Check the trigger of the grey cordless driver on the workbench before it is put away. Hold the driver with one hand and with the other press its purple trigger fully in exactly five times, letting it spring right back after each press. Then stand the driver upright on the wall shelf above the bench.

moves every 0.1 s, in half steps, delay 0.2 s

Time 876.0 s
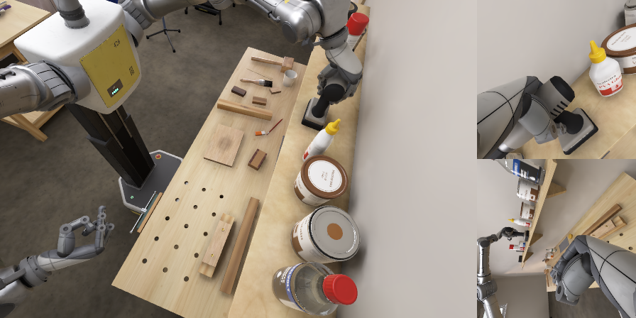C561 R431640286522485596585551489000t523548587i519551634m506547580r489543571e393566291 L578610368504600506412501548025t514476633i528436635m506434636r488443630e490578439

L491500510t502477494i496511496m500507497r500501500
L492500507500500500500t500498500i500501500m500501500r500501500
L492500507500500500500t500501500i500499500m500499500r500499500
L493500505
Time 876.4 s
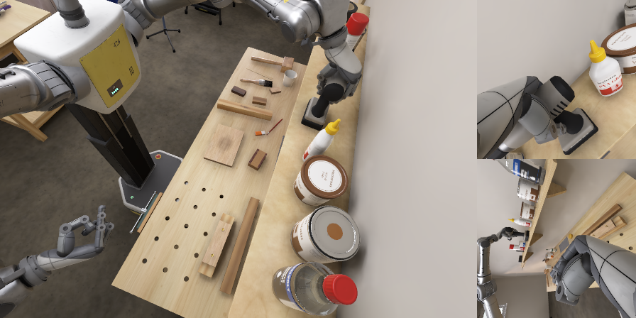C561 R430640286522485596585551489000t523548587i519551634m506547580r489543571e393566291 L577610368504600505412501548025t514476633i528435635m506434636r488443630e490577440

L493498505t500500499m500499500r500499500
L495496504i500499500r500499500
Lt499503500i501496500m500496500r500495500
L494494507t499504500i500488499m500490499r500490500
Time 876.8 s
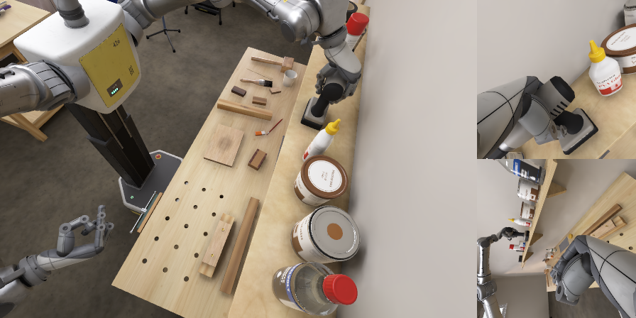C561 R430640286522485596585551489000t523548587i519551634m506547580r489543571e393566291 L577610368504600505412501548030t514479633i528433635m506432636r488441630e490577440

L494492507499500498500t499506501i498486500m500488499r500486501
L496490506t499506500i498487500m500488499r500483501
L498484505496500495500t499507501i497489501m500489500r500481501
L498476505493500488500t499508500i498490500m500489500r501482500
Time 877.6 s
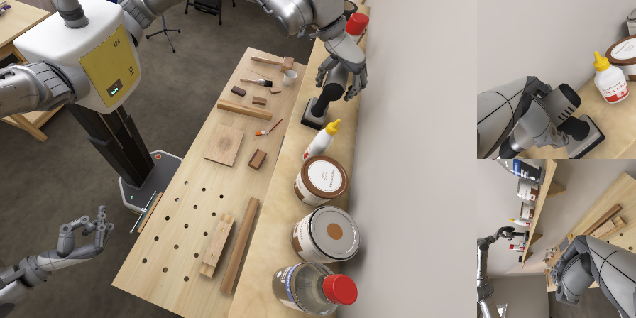C561 R430640286522484596585551489000t523548587i519551634m506547580r489543571e393566291 L578603368515599500413514548070t511493634i525407635m506407635r489407631e489572446

L469440519481500469500t499505500
L459448525481500469500t500501500
L446460533482500471500t500498500
L435472542485500474500
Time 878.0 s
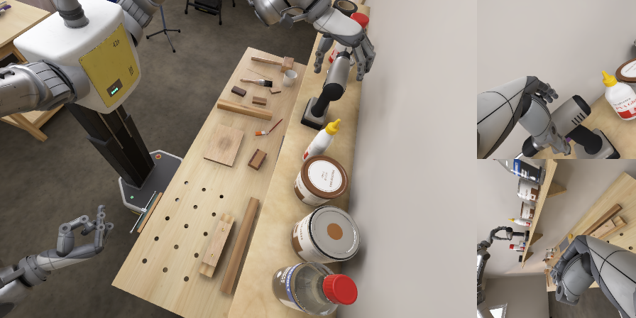C561 R430640286522484596585551489000t523548587i519551634m506547580r489543571e393566291 L574589370538592488419539544092t510504634i525396636m506396635r489395631e484560461

L426482545487502479500
L422488547490502485500e488492576
L429492544492500490500e485494560
L443494536495500493500e487496542
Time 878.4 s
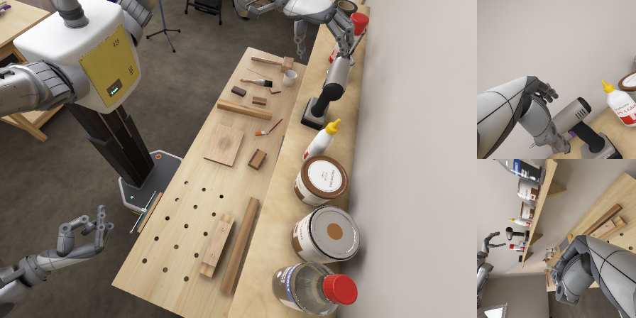C561 R430640286522485596585551489000t523548587i519551634m506547580r489543571e394566291 L560584378554581478429558540091t510502634i525395636m506396635r489395631e479554480

L459498525
L473498518
L486500512
L495500509
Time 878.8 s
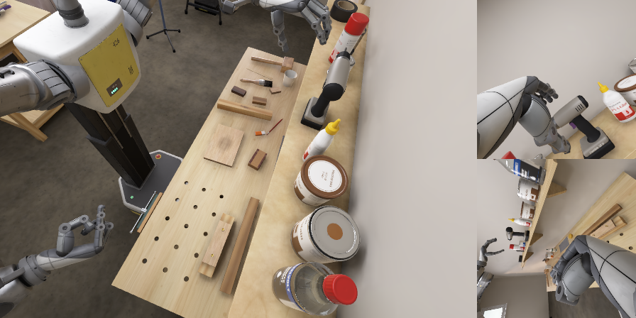C561 R430640286522485596585551489000t523548587i519551634m506547580r489543571e394567290 L549583384558578475432563538091t510502634i525395636m506396635r489395631e475552491

L499498507
hold
hold
hold
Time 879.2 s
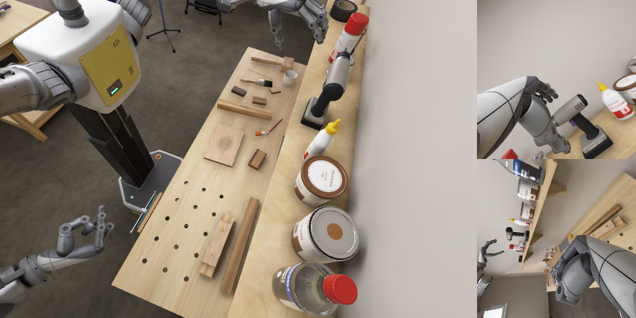C561 R430640286522485596585551489000t523548587i519551634m506547580r489543571e394566290 L548583384558578476432562538091t510502634i525395636m506396635r489395631e474552493

hold
L496496506
L497496508
hold
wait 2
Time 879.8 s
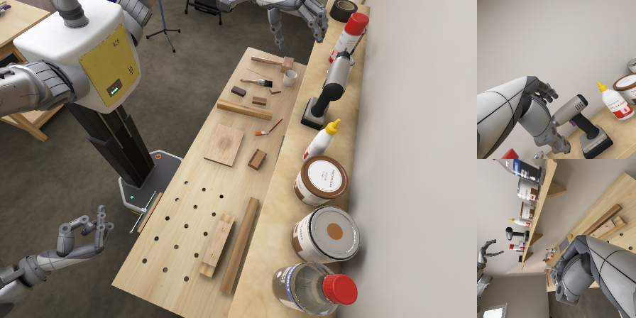C561 R430640286522485596585551489000t523548587i519551634m506547580r489543571e394566291 L547583385558578476432562538091t510502634i525395636m506396635r489395631e474552493

hold
hold
hold
hold
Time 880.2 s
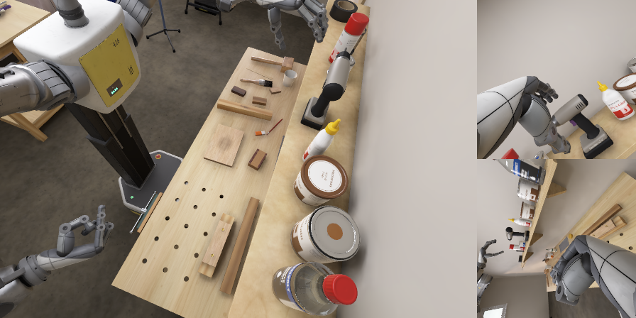C561 R430640286522485596585551489000t523548587i519551634m506547580r489543571e394566291 L547583385558578476432562538091t510502634i525395636m506396635r489395631e474552493

hold
hold
hold
hold
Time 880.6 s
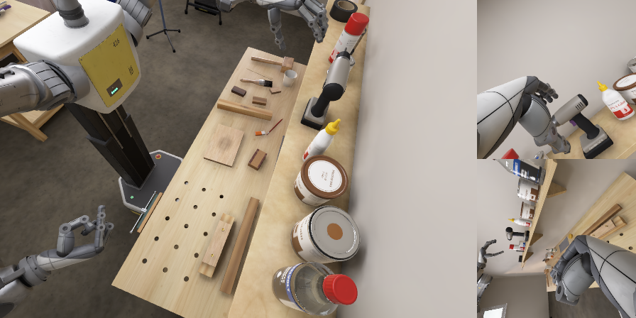C561 R430640286522485596585551489000t523548587i519551634m506547580r489543571e394566291 L547583385558578476432562538091t510502634i525395636m506396635r489395631e474552493

done
